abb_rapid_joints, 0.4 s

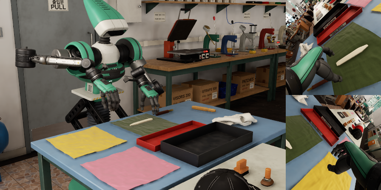R joints 54 100 -46 128 80 -52 27, 439 -336 147, 0 1 -100, 98 17 0, 40, tips 15 20 124, 21 74 126, 4 74 126, -12 75 122, -27 77 109. L joints 39 15 -55 124 7 -104 53, 412 -26 54, 0 -1 -100, -99 13 0, 84, tips 16 4 124, 23 -93 125, 6 -98 125, -10 -40 66, -21 -39 59. Torso joints 229. Base. Camera 1519 -1347 555, -64 73 -23, 76 65 -1
T_ROB_R: MoveAbsJ [54.1,100.2,-46.1,128.4,80.3,-51.6,26.8], vmax, fine, tool0;
T_ROB_R: g_MoveTo 39.5;
T_ROB_R: Set_thumb [14.6,19.9,124.4];
T_ROB_R: Set_index [21.0,74.3,125.7];
T_ROB_R: Set_middle [4.1,74.4,125.6];
T_ROB_R: Set_ring [-12.4,74.8,121.8];
T_ROB_R: Set_little [-27.3,76.6,109.3];
T_ROB_L: MoveAbsJ [39.4,15.4,-55.3,123.5,7.0,-103.5,52.9], vmax, fine, tool0;
T_ROB_L: g_MoveTo 83.9;
T_ROB_L: Set_thumb [15.5,3.6,124.3];
T_ROB_L: Set_index [23.4,-92.8,125.1];
T_ROB_L: Set_middle [6.2,-97.8,125.3];
T_ROB_L: Set_ring [-9.9,-39.9,66.2];
T_ROB_L: Set_little [-21.1,-38.8,59.4];
Set_torso [229.3];
Set_base [0.0,0.0,0.0];

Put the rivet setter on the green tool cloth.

T_ROB_R: MoveAbsJ [54.0,100.2,-46.1,128.4,80.2,-51.5,26.9], vmax, fine, tool0;
T_ROB_R: g_MoveTo 39.6;
T_ROB_R: Set_thumb [14.6,19.6,124.4];
T_ROB_R: Set_index [20.9,74.4,125.9];
T_ROB_R: Set_middle [4.1,74.5,125.6];
T_ROB_R: Set_ring [-12.4,74.6,121.7];
T_ROB_R: Set_little [-27.3,76.4,109.3];
T_ROB_L: MoveAbsJ [37.0,23.5,-50.3,130.0,11.6,-102.4,51.2], vmax, fine, tool0;
T_ROB_L: g_MoveTo 47.7;
T_ROB_L: Set_thumb [15.3,-18.2,124.3];
T_ROB_L: Set_index [23.4,-79.2,125.1];
T_ROB_L: Set_middle [6.1,-78.4,125.3];
T_ROB_L: Set_ring [-10.0,-39.9,66.2];
T_ROB_L: Set_little [-20.7,-38.8,59.4];
